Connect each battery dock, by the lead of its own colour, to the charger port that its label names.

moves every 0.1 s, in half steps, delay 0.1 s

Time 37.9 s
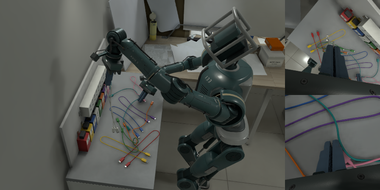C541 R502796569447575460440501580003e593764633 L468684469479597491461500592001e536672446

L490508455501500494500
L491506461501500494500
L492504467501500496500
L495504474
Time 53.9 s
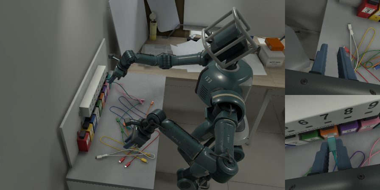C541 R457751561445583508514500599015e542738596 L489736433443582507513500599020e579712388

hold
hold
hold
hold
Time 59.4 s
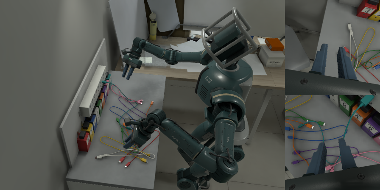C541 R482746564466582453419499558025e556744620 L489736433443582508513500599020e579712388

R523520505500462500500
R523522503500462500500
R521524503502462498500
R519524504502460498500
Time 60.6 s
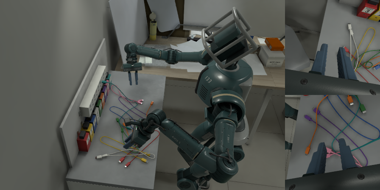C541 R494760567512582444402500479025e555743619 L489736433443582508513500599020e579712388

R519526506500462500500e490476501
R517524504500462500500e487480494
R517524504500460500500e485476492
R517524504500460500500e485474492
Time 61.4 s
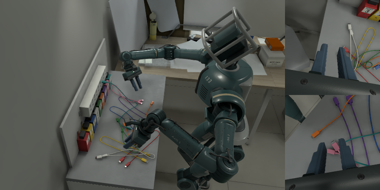C541 R502771569541582459429500429025e550733617 L489736433443582508513500599020e579712388

R521532507500460500500e488490485
R525542507500462500500e490494489
R521564503500474500500
R514578496500486500500
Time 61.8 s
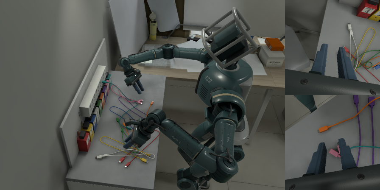C541 R507780570551582473455500411025e548732614 L489736433443582508513500599020e579712388

R500564484
R490534473
R491510477
hold
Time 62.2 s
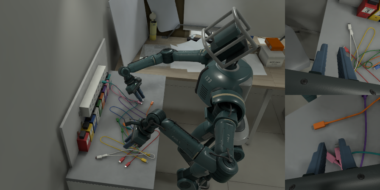C541 R507791566553581475458500409025e546736609 L489736433443582508513500599020e579712388

R498500500
hold
R500500500
R502506500503498508500
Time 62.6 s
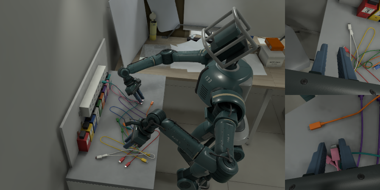C541 R507791566552582475458500409025e546736609 L489736433443582508513500599020e579712388

R504512499508498515500
R504518501508498517500
R500522502506500517500
R489520506503500510500
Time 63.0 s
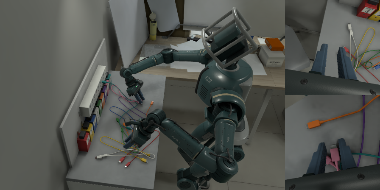C541 R507794566544588480459500409025e549736613 L489736433443582508513500599020e579712388

R477514509
R475508509
R483508508
hold
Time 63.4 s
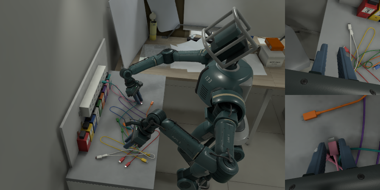C541 R504796567542589481459500409025e547736611 L489736433443582508513500599020e579712388

R494508503
R496506503500500502476
hold
hold
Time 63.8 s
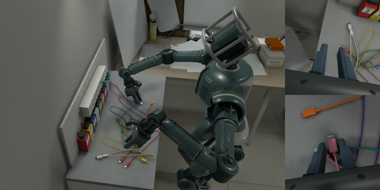C541 R503796568542589481459500409018e547736610 L489736433443582508513500599020e579712388

hold
hold
hold
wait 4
R498506498500500502510
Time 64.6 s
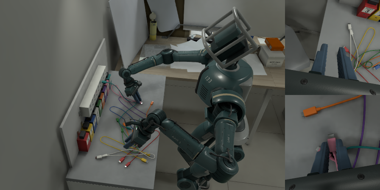C541 R503796568542589481459500409015e547736610 L489736433443582508513500599020e579712388

R498506498500500502509
hold
hold
hold
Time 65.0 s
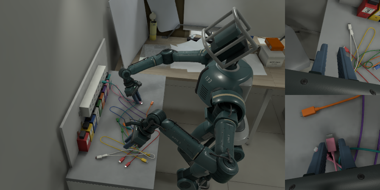C541 R502796568541589482459500409023e547736610 L489736433443582508513500599020e579712388

hold
R500500502
R499490504
R497478504
R494470503
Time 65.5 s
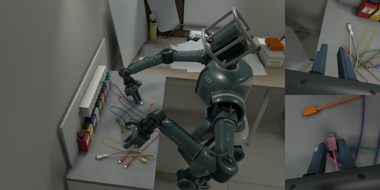C541 R502795568541589482459500409024e547736610 L489736433443582508513500599020e579712388

R496476501
R498488500
hold
hold
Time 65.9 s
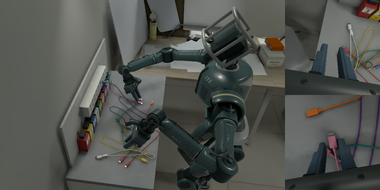C541 R501791569541589482459500409024e547734611 L489736433443582508513500599020e579712388

hold
R511506494497500496500
R523512489495500491500e502506502
R527518488494498487500
R521520489494498487500
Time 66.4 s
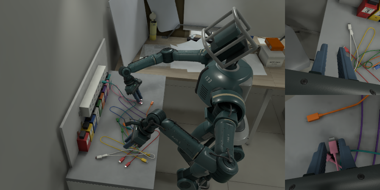C541 R505793567546586479460500409024e547735610 L489736433443582508513500599020e579712388

R505522495494498487500
R489520506494500489500
R481514511
R481506511500500498500
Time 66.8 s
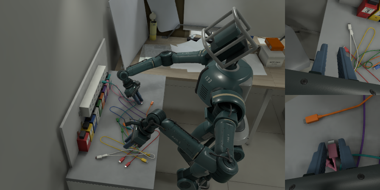C541 R504797567553582476460499408024e545738604 L489736433443582507513500599020e579712388

R489500508
hold
R498500502
R498500502500500500476
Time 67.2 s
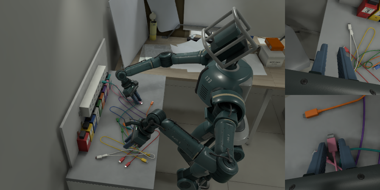C541 R503797568553582477460500408024e544737603 L489736433443582508513500599020e579712388

R500500500
hold
hold
hold
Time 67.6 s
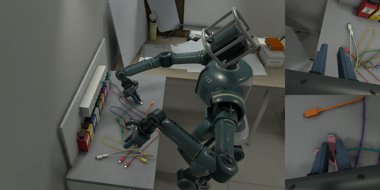C541 R502797568553582477460500408015e544737602 L489736433443582508513500599020e579712388

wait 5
R500484500
R502466500500502500500
R502444500500508500500
R502430498500516500500
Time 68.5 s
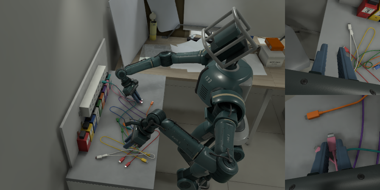C541 R503792568553582476459500409015e545735606 L489736433443582508513500599020e579712388

R499434496500528498500
R497448494500534498500e513482537
R493460493498538498500e513484535
R491466493498538498500
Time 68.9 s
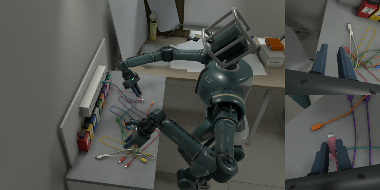C541 R503780567548581467444500417015e547732612 L489736433443582508513500599020e579712388

R489470491498538498500
R487472490498538498500
R484472488498538498500
R482474488500538498500
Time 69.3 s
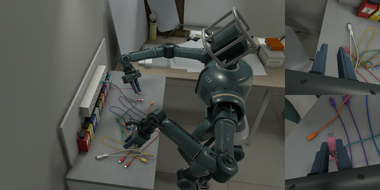C541 R500773565536580452421500439015e551730619 L489736433443582508513500599020e579712388

R480474489500538500500
R480476489498538500500
R482476488498538500500
R482476488498538498500e515490522
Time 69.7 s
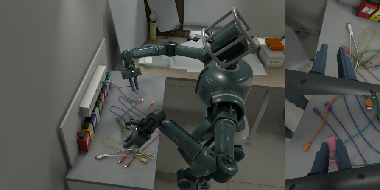C541 R496767563522580443407500464015e553730623 L489736433443582508513500599020e579712388

R482474486498538498500
R480474489498538500500
R480474487498538500500
R482476488498538500500
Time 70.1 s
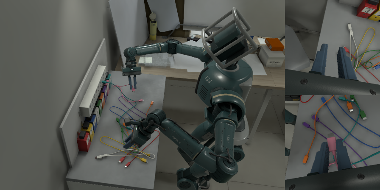C541 R492762560505579439400500491015e556728627 L489736433443582508513500599020e579713388

R482476488498538500500
R480474489498538500500
R482474486498538500500
R482476488498538500500
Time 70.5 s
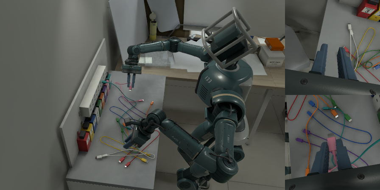C541 R488756557488578438402500519015e558726630 L489736433443582508513500599020e579713388

R482476488498538500500e503476508
R482474488498538500500e501478504
R480474489498538500500e498482500
R480476489498538500500e496480499
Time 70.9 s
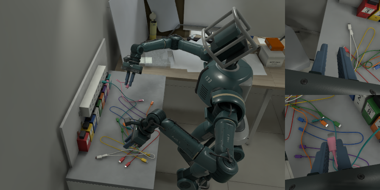C541 R484751555471577443411500546015e559722631 L489736433443582508513500599020e579712388

R480478487500538500500
R480478485500538502500
R479478483498538502500
R478480485498538500500
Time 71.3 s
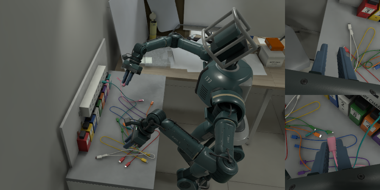C541 R480747552457577452425500566015e557718630 L489736433443582508513500599020e579713388

R478484483498538500500
R475486481500538502500
R475488479500540502500
R475488481498540502500
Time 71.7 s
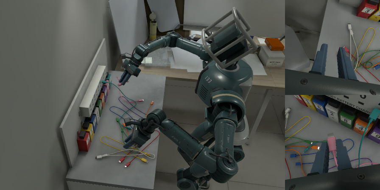C541 R474743548444576467449499586015e551714623 L489736433443582507513500599020e579713388

R475494481498538500500
R473496481498538500500
R471500482500538502500e471482447
R472504484500538502500
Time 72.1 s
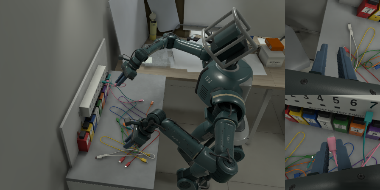C541 R469741544436575483475500597015e545711613 L489736433443582507513500599020e579713388

R470512488500538502500
R466518490500538502500
R459528493500534502500
R451534496500530502500
